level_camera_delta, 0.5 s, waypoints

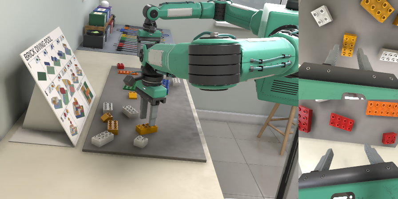R 34 433 1719, 0 100 0, -96 0 -30, 78. L 43 466 1018, 0 100 1, -51 0 86, 45. Base. Camera 523, 4 37 93, 99 -10 0

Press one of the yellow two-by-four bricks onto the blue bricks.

R500500500 L501525501500499500500 B500500500
